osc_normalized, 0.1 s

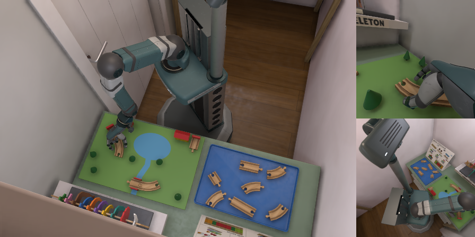R 504 137 819, 17 46 -87, 94 -35 0, 34, tips 16 13 124, 16 81 126, 6 43 68. Base. Camera 366 778 2308, -12 -38 -92, -86 51 -9

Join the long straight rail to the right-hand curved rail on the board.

[-0.039, 0.061, 0.082, 0.007, -0.002, 0.032, 0.29, 0.000, 0.000, 0.000, 0.000, 0.000, 0.000, 0.000, 0.000, 0.000, 0.000, 0.000, 0.000]
